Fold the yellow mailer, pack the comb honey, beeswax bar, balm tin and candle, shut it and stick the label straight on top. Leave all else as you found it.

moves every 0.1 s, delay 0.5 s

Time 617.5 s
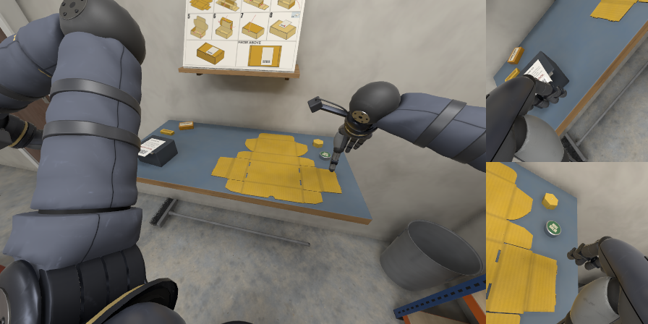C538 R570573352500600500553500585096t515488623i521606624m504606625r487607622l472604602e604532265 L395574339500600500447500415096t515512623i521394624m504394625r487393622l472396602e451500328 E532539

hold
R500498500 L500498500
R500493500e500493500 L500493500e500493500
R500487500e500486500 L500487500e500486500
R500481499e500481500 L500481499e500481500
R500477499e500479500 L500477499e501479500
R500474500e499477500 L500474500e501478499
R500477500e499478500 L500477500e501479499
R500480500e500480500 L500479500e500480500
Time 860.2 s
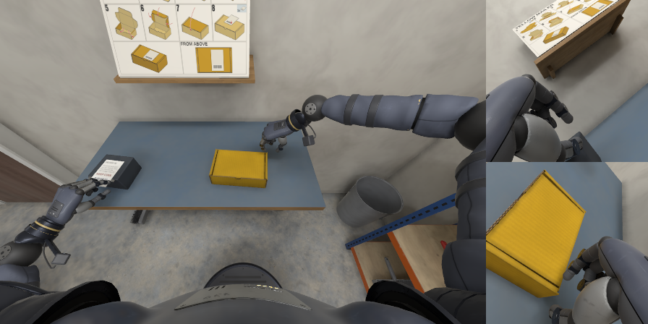C551 R527617362504599512401502513021t515522624i515572625m506543575r490540566l479539559e604542306 L383620318525553581477585452010t515471624i515436626m506456575r490460566l478461560e409617206 E500552

hold
hold
hold
L501502510
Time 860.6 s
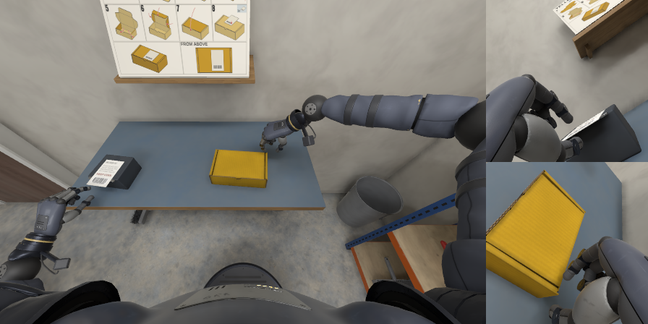C551 R528618362504599512401502513021t515522624i515572625m506543575r490540566l479539559e605542306 L369624317513546588493589454010t515471624i515436626m506456575r490460566l478461560e413620209 E500552

L502503519499499500500
L503503521
L503502518
L502501513
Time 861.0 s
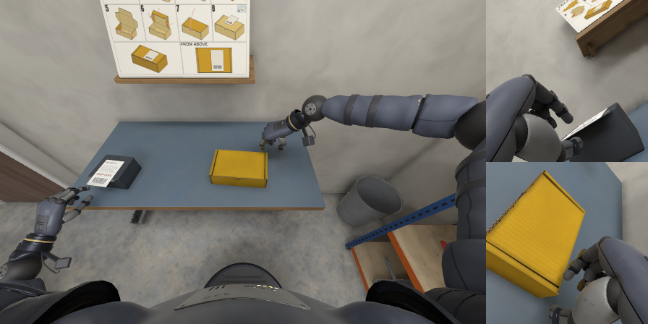C551 R527618362504599512401502513021t515522624i515572625m506543575r490540566l479539559e605542306 L370624317512547588493588454010t515471624i515436626m506456575r490460566l478461560e413620209 E500552

L501500508
hold
hold
hold
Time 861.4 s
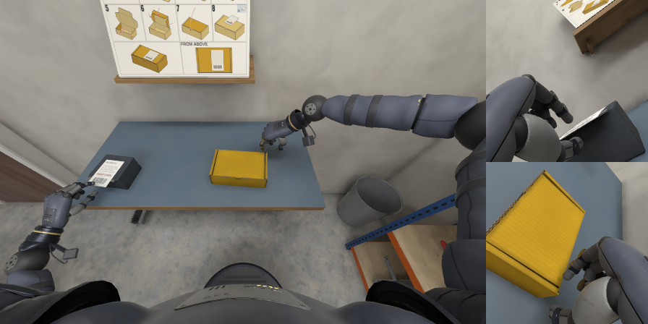C551 R527618362504599512401502513021t515522624i515572625m506543575r490540566l479539559e605542306 L370625324512547587493588453010t515471624i515436626m506456575r490460566l478461560e412622214 E500552

hold
Lt500495500i500505500
Lt500494500i500506500
Lt500494500i501506500
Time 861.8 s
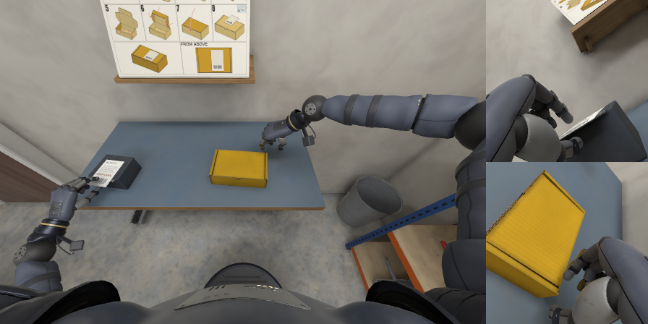C551 R527618362504599512401502513021t515522624i515572625m506543575r490540566l479539559e605542306 L371625327512547587493588453010t515471624i515436626m506456575r490460566l478461560e412622216 E500552

Lt500495500i501506500
Lt500495500i501506500
Lt500495500i501506500
Lt500495500i501505500
Lt500498499
Lt500494497i501508497m500500499r500500499l501500499
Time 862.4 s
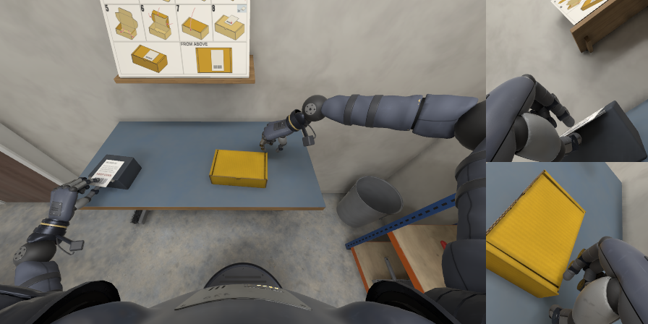C551 R527618362504599512401502513021t515522624i515572625m506543575r490540566l479539559e605542306 L371625327512547587493588453000t515464625i516443626m506456575r490460566l478461560e412622216 E500552

Lt501490496i501511496m500500497r500500497l501500497
Lt501487495i501511495
Lt501486495m500500497r500500497l501500497
L500499499m500500497r500500497l501499497
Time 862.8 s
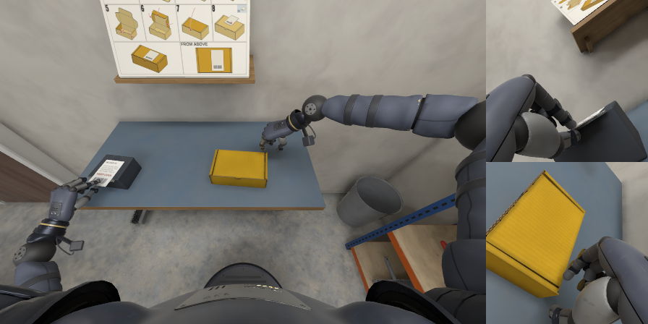C551 R527618362504599512401502513021t515522624i515572625m506543575r490540566l479539559e605542306 L371625327512547587493588453000t515462625i517446626m506456575r490460566l478461560e412622216 E500552

L500497498m500500497
L499496496t502488496m500500497r500500497l500500498
L499494493m500500497r500500497l500500498e497496492
L499490490e496494489
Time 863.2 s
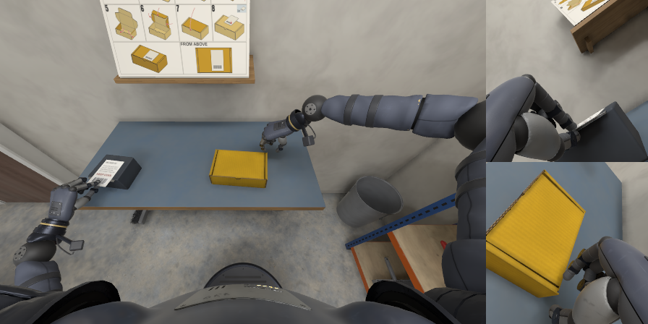C551 R527618362504599512401502513021t515522624i515572625m506543575r490540566l479539559e604542306 L371625327512547587493588453000t515461624i517449625m506456571r490460562l479461556e412622216 E500552

L499486489i501507497m500500497r500499498l500499498
L499484492
L499482494m500500497l500499499
L499477496m500499498r499499499l500499499
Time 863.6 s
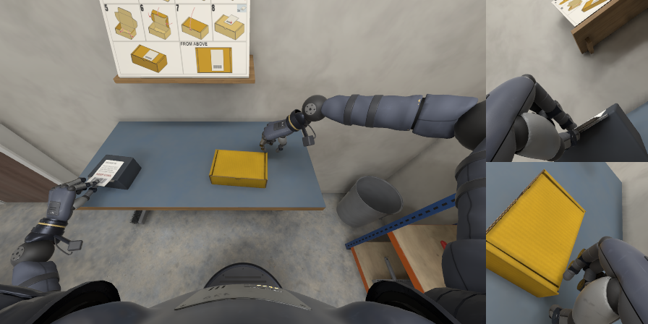C551 R527618362504599512401502513021t515522624i515572625m506543575r490540566l479539559e605542305 L371623326512547587494588453000t515461624i517451625m506456567r490460559l479460553e411621214 E500552

L500472498
L500470498e487488491
L500471498r500498499l500499500e486488491
L500482500e492493495
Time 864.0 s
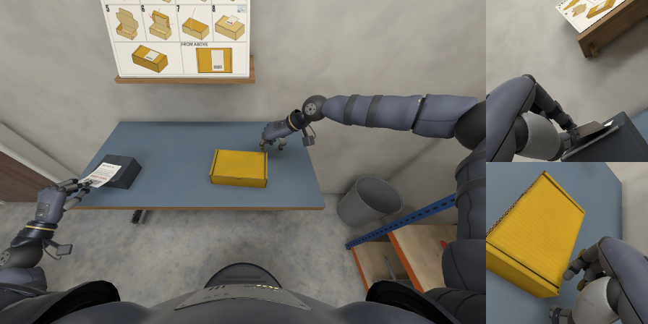C551 R528618362504599512401502513021t515522624i515572625m506543575r490540566l479539559e605542306 L370616323512548587493588453000t515461624i517451625m506456564r491460557l479460552e410619210 E500552

Le498498499
hold
L500500500
L503499500
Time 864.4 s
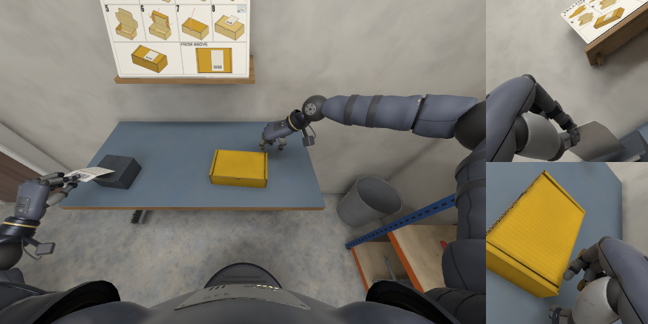C551 R527618362504599512401502513021t515522624i515572625m506543575r490540566l479539559e605542306 L370603322512548587493588453000t515461624i517451625m506455563r490458556l478458551e404614206 E500552

L519498504501500499500
L537498508500499499500
L545498510500498499500e512501489
L546499510501498498500e510500490
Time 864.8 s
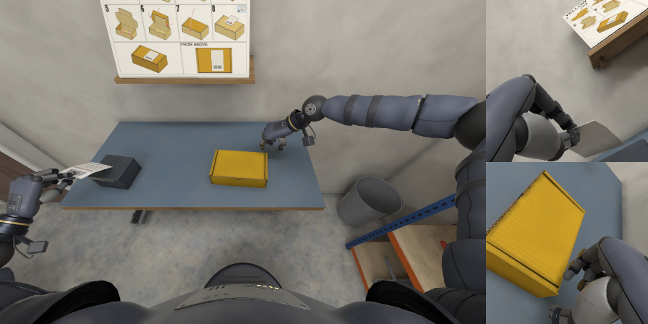C551 R527618362504599512401502513021t515522624i515572625m506543575r490540566l479539559e605542306 L370602322512547587494588453000t515461624i517451625m506455563r490457556l478458551e404614205 E500552

L545500510e508501493
L545500510500499499500
L545501510500499498500
L545501509
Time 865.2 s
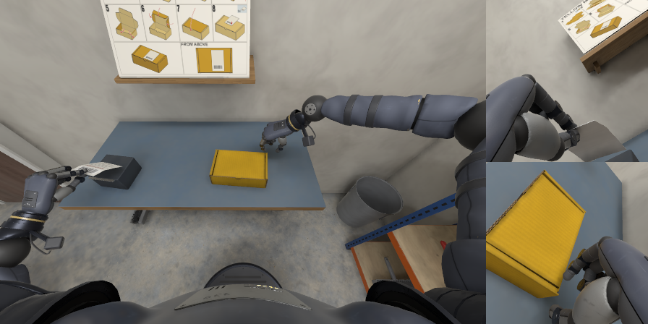C551 R527618362504599512401502513021t515522624i515572625m506543575r490540566l479539559e604542306 L383601325511547588495588453000t515461624i517451625m506455563r490457556l478458551e408614202 E500552

L545501509500499499500
L545501510500499499500e472488507
L545501510501499498500e470490516
L544501509e477496523
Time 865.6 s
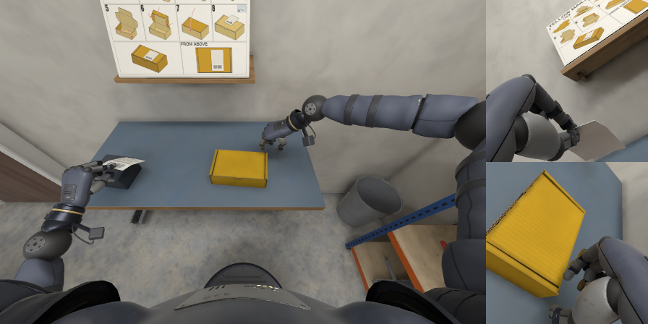C551 R528618362504599512401502513021t515522624i515572625m506543575r490540566l479539559e605542306 L404602330510546588499589454000t515461624i517451625m506455563r490457556l478458551e410614200 E500552

L544500508500499499500e489505526
L545501508499498499500e501514528
L546500508500499499500e512520528
L546500508500499499500e521523526
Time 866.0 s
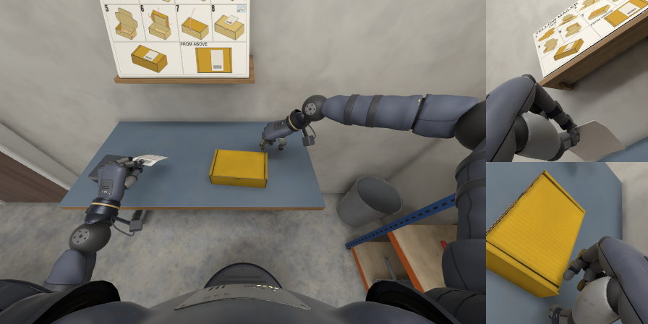C551 R527617362504599512401502513021t515522624i515572625m506543575r490540566l479539559e605542306 L424602334510546588501589454000t515461624i517451625m506455563r490457556l478458551e400610204 E500552

L545500508500499499500e528524524
L545499508500500498500e534523522
L546500507500500498500
L546500507500499499500
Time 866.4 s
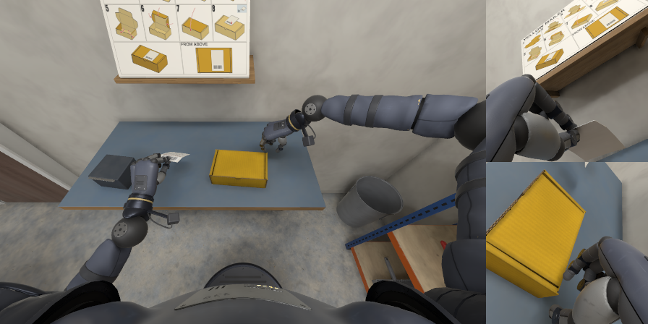C551 R527618362504599512401502513021t515522624i515572625m506543575r490540566l479539559e604542306 L446602338508545589504589454000t515461624i517451625m506455563r490457556l478458551e400616215 E500552

L545500507500499499500
L545501507e535511519
L545503507500499498500i501505498e523507528
L545504507e514504537
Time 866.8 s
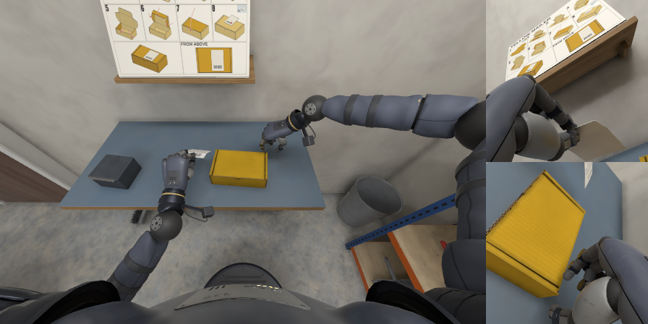C551 R527618362504599512401502513021t515522624i515572625m506543575r490540566l479539559e605542306 L464602341508545589507589454000t515461624i517451625m506455563r490457556l478458551e415626225 E500552

L541505506e511501537
L536507505500500499500e511500532
L524512502e508499518
L512517499e503500503
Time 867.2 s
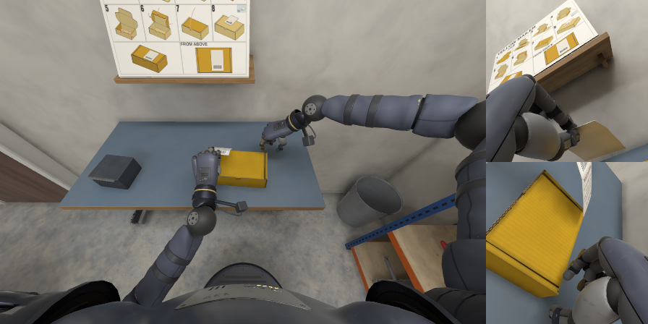C551 R527618362504599512401502513021t515522624i515572625m506543575r490540566l479539559e604542306 L484603344507545589509589455000t515461624i517451625m506455563r490457556l478458551e430631236 E500552

L504518496500500500500e499500496
L500518494
L499518493
L499517493
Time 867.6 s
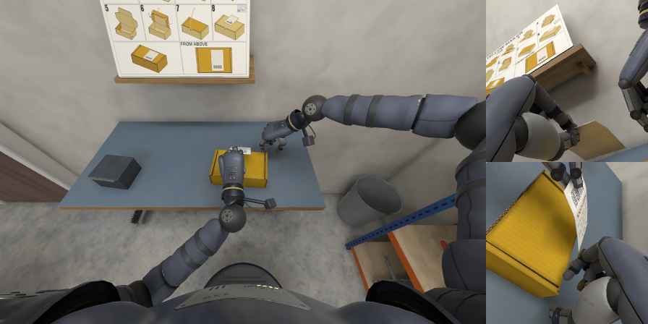C551 R527618362504599512401502513021t515522624i515572625m506543575r490540566l479539559e604542306 L500607346506544589510589455000t515461624i517451625m506455563r490457556l478458551e435631248 E500552

L499515494
L499514495
L499513495
L500512496t503487496
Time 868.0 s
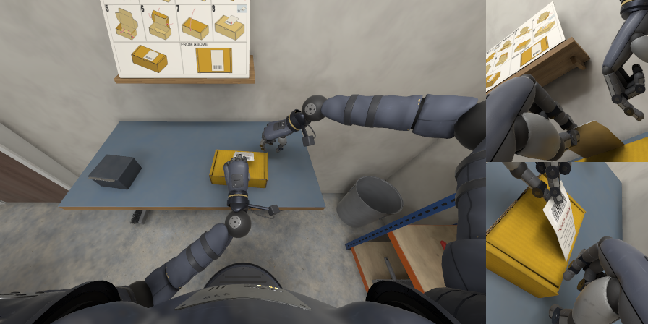C551 R527618362504599512401502513021t515522624i515572625m506543575r490540566l479539559e605542306 L501614344506544589510589455000t515461624i517451625m506455563r490457556l478458551e434631246 E500552

L500507498
hold
hold
hold
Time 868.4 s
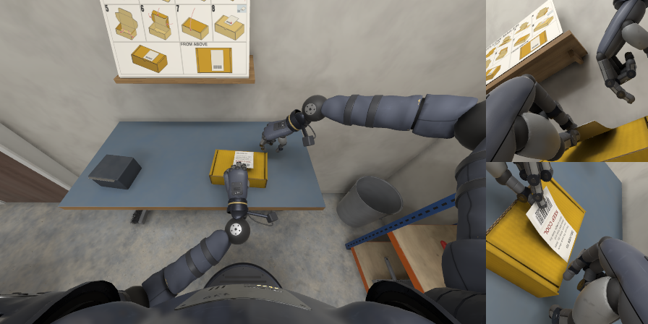C551 R527618362504599512401502513021t515522624i515572625m506543575r490540566l479539559e604542306 L500621342506544589510589455000t515461624i517451625m506455563r490457556l478458551e432631243 E500552

R484502503500499499500
R467504506499499499500 L500500499500501500500
R462506506497499500500e468500519
R466507504497500500500e471502516 L499500498500501499500
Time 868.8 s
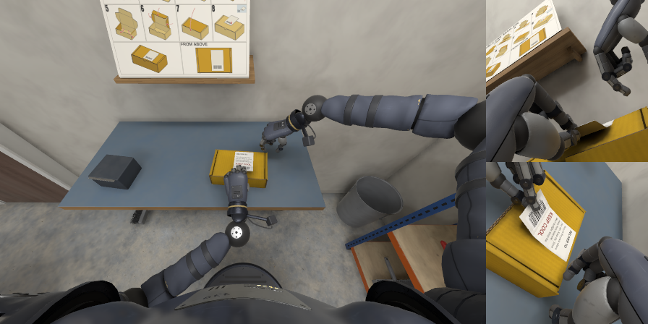C551 R527618362504599512401502513021t515522624i515572625m506543575r490540566l479539559e604542306 L500623341506544589510589455000t515461624i517451625m506455563r490457556l478458551e432631243 E500552

R474508502496500500500
R483510500495500501500 L501500499
R492510501495500501500
R498510501495500501500
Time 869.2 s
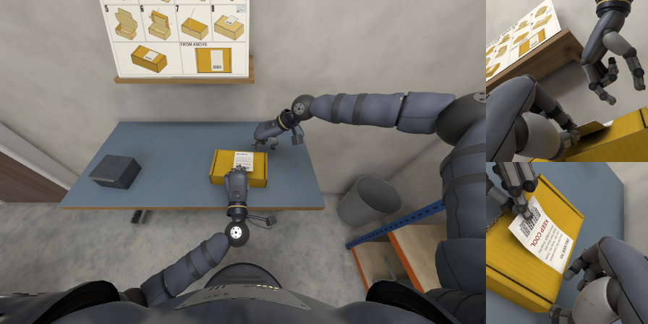C551 R515620364504599509401503512021t515522624i515572625m506543575r490540566l479539559e595542311 L500622341507544589510589455000t516461624i517451625m506455563r490457556l478458551e431631243 E500552

R500508500
R500507500499500500500
hold
hold
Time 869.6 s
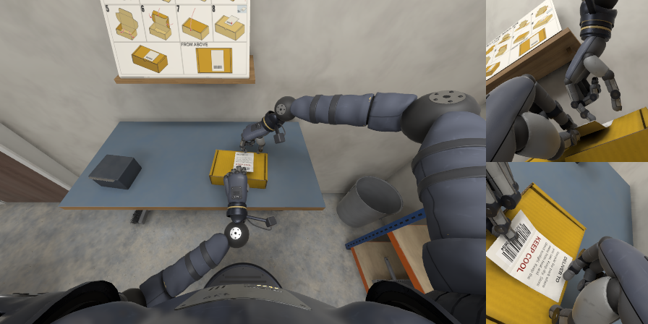C551 R508624365504600503401503512021t515522624i515572625m506543575r490540566l479539559e587547316 L500623341508544589510589455000t515461624i517451625m506455563r490457556l478458551e431631243 E500552

Ri500503501
Ri499504501
R502506499 Lt502490497i500504499
Lt501497499i500501500
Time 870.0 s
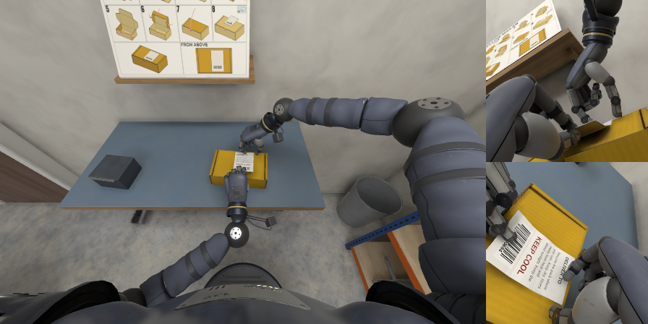C551 R508625365502600500401502512020t515522624i515570624m506543575r490540566l479539559e586550316 L500623341508544589510589455000t516461624i517451625m506455563r490457556l478458551e431631243 E500552

Ri499505502 Lt500501500i500499500
Lt500503500i500499500
Lt500504500i500497501
Ri500506501 Lt500504500i499494502
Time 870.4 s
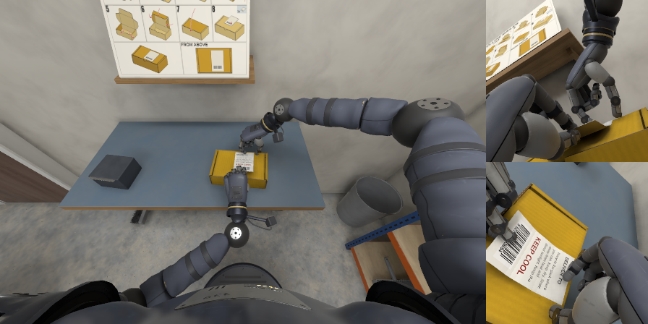C551 R508625365502600500401502512020t515522624i515571625m506543575r490540566l479539559e587550316 L500623341508544589510589455000t515461624i517450625m506455563r490457556l478458551e431631243 E500552

Lt500508500i498485501m500501505r500500503l501502503
R501507500 Lt500508499i498490500m500500506r500501504l500501503
Lt501507499i499493500m500501504r500502507l500501504
Ri499507500 Li500498499m500502504l500501502
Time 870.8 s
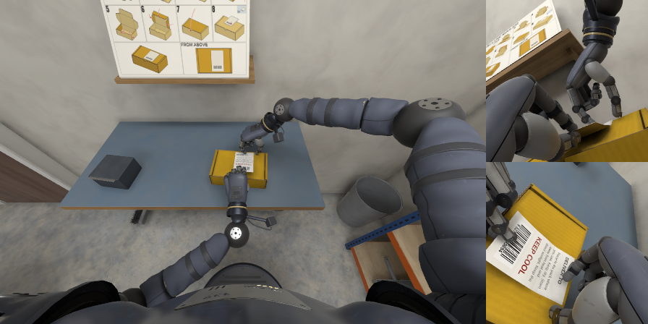C551 R508625365502600500401502512020t515522624i515570626m506543575r490540566l479539559e587550316 L500623341508544589510589455000t515465625i517450625m506455563r490457556l478458551e431631243 E500552

Lm500502504r500500503l501502504
Lm500500505r500500502
Lt500505501m500500502r500500502
Ri499507501 Lm500499502l500500502
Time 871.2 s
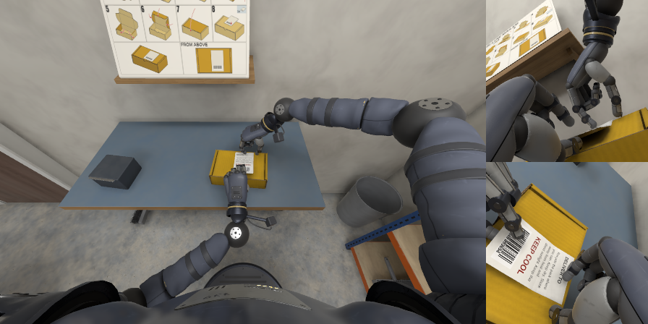C551 R508625365502600500401502512021t515522624i516571626m506543575r490540566l479539559e587550316 L500623341508544589510589455008t515470624i515439626m506455568r490459560l478459554e431631243 E500552

Lt500505501i500501500r500501501
Lt500505501
Ri498507501 L500502500
R500509500499500498500 L500502497
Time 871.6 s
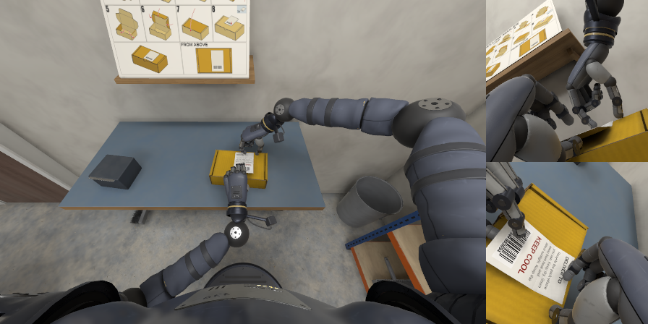C551 R508625365502600500401502512021t515522624i515571625m506543575r490540566l479539559e587550316 L500622341508544589510589455008t515471623i516439625m506457573r490459565l479461558e431631243 E500552

R501512500 L499501493
R501513500499500498500i499509502 L499500489t500503501
L498499487
L499499490
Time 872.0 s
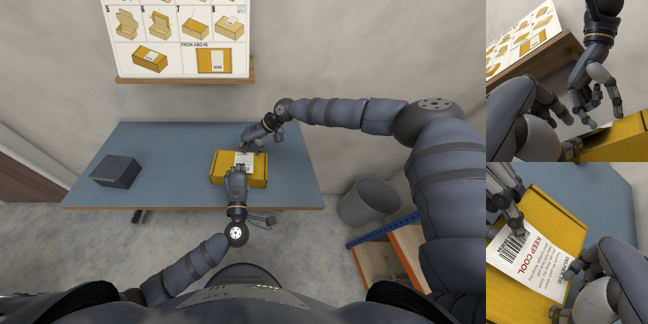C551 R508625365502600500401502512021t515522624i515572625m506543575r490540566l479539559e587550316 L500622341508544589510589455009t515472624i516439625m506456574r490460566l478461559e431631243 E500552

R502513500 L499498491t499501500
R502508499501500497500i499511501 L491496494t500497500
R502503499502500497500 L481493498t500494499
R500501493500500497500i499510501e500490500 L469489501t500493499e471493498
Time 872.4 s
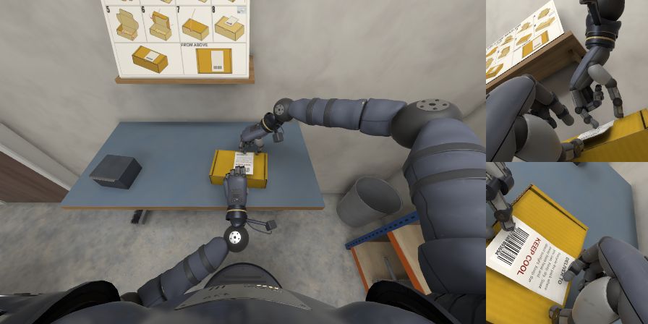C551 R507625366501600500401501512020t515522624i515570625m506543575r490540566l479539559e586550317 L500622336508544589510589455011t516474625i516439625m506456574r490460566l478461559e430631241 E500552

R498501486495500499500e501493499 L458485503
R498506486493500500500i500504500 L451482505
R500512494494500500500i500499500 L450482504t500499500
R501514498496499499500i501497500 L451483504
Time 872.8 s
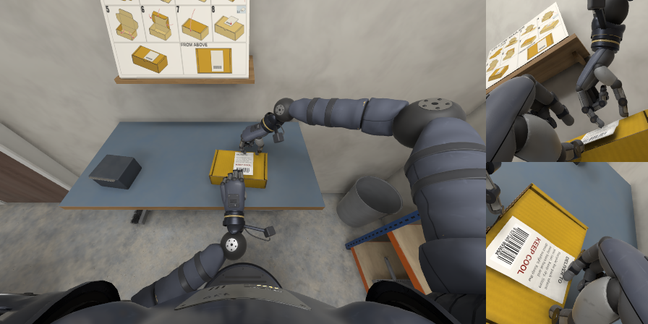C551 R508624365503600501401502512023t515522624i515575626m506543575r490540566l479539559e587549316 L494619333508544589510589455008t515471625i516439625m506456574r490460566l478461559e425630236 E500552

Ri501496500 L452484505
R502509497500500497500i502495500 L455487506
R502502497502500496500i502494500 L460491506
R502500491499499497500i502493500 L474494504
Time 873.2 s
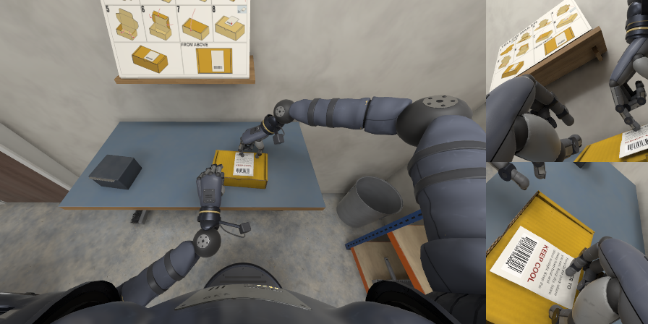C551 R507625361501600494401501512025t515522624i513580626m506543575r490540566l479539559e588549316 L473612335508544589510589455005t515468624i516439625m506456574r490460566l478461559e407624236 E500552

R501501484495499499500i502493500 L491497501500500501500
R501505486493500500500i501495499
R501511495494500500500
R501513499496500499500
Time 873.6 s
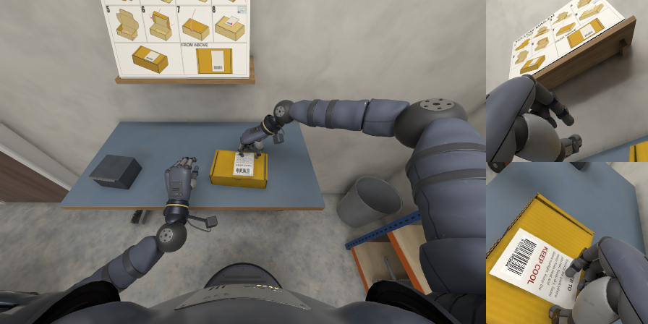C551 R507625360502600495401502512024t515521624i514578626m506543575r490540566l479539559e588549315 L456607336508544589510589455005t515467624i516439625m506456574r490460566l478461559e390612233 E500552

L499501501
R503507498500499498500i500501501
R504500498502499498500e501491499 Le500501500
R503498492501500498500i500502501
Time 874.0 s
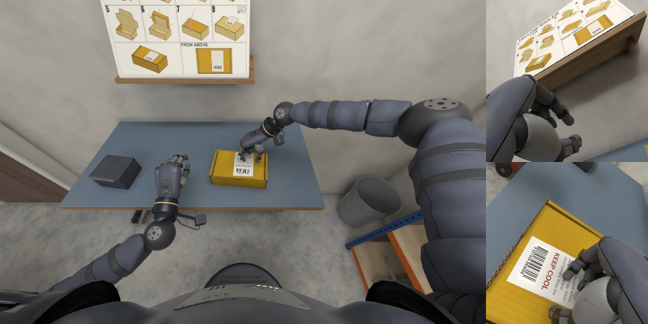C551 R507626356501599487401502512020t515522624i516570624m506543575r490540566l479539559e588550316 L453606336508544589510589455005t515467624i516439625m506456574r490460566l478461559e387610234 E500552

R500499484497500499500i500501501
R498504486495500500500i499501501
R499511495495500500500
R501513499i500501500
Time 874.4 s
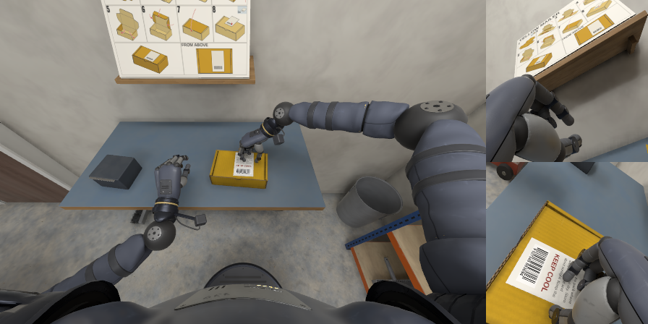C551 R507625356501599489401503511021t515522624i515571625m506543575r490540566l479539559e589549315 L453606336508544589510589455005t515467624i516439625m506456574r490460566l478461559e387610233 E500552

R502513499498499499500i500503500
R503507498500499498500
R503500498502500498500i500505501
R501498492502500498500i500504501
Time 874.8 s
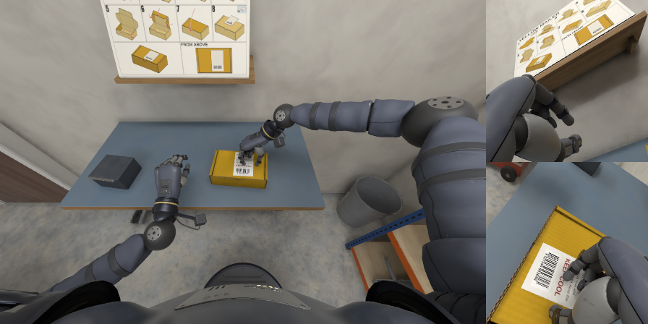C551 R507625351501599484401503512020t515522624i515570625m506543575r490540566l479539559e589549315 L453606336508544589510589455005t515467624i516439625m506456574r490460566l478461559e387610233 E500552

R499498484i500503501e503487498
R499504486499500499500
R499511494497500500500i500499500
R500513499496500500500
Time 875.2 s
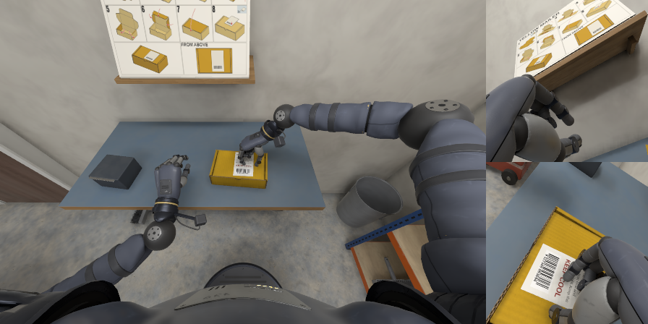C551 R507625351501599485401503512021t515522624i515572625m506543575r490540566l479539559e590549314 L453606336508544589510589455005t515467624i516439625m506456574r490460566l478461559e387610233 E500552

Ri501500500
R503507498500499498500
R503500497502499498500
R502498491502499498500
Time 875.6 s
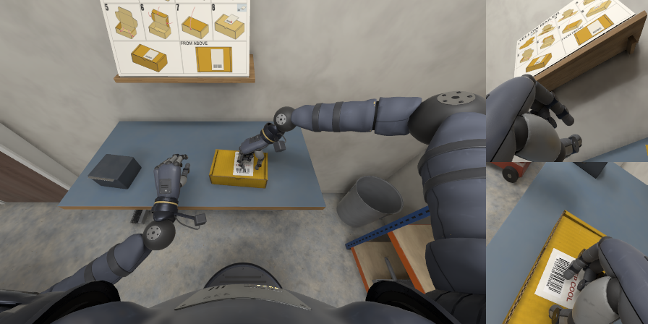C551 R506625347500599484401502512021t515522624i515572625m506543575r490540566l479539559e591547315 L453605336508544589510589455005t515467624i516439625m506456574r490460566l478461559e387610234 E500552

R499498484
R499503487499500499500
R500511495496500500500
R500512500
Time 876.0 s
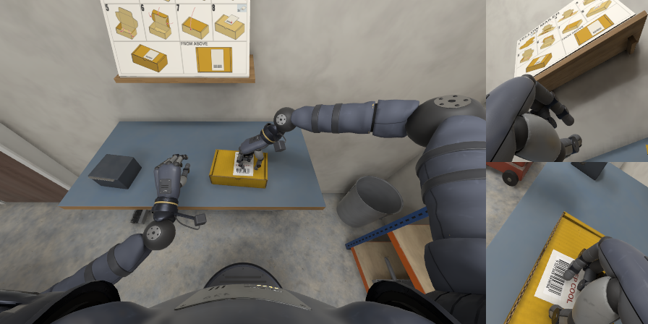C551 R507625345501599485401503511022t515522624i515573625m506543575r490540566l479539559e592546314 L453605336508544589510589455005t515467624i516439625m506456574r490460566l478461559e387610233 E500552

hold
R503503498501500498500i499503501e499493500
R503493497505500497500e500482499
R501490498505500498500i499502501e502484498
